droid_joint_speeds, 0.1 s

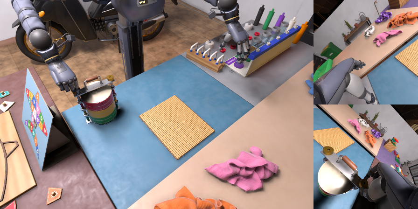R joints 71 109 -85 109 100 -40 -13, 387 -534 230, -1 0 -100, 99 15 -1, 13, tips 15 27 124, 15 66 125, 7 45 62, -10 43 55, -22 42 51. L joints 68 29 -56 95 41 -91 50, 629 127 293, 0 0 -100, -100 0 0, 96, tips 15 12 123, 21 -106 124, 4 -106 125, -13 -107 122, -28 -104 102. Torso joints 718. Base. Camera 1056 -576 818, -53 37 -76, 56 83 1

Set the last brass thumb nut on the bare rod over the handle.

[0.00, 0.00, 0.00, 0.00, 0.00, 0.00, 0.00, 0.81, -0.015, -0.061, 0.010, 0.005, 0.061, 0.010, 0.000, 0.000, 0.011, 0.000, 0.000, 0.000, 0.000, 0.000, 0.000, 0.00, 0.00, 0.00, 0.00, 0.00, 0.00, 0.00, 0.00, 0.000, 0.000, 0.000, 0.000, 0.000, 0.000, 0.000, 0.000, 0.000, 0.000, 0.000, 0.000, 0.000, 0.000, 0.000, 0.000, 0.000, 0.000, 0.00]
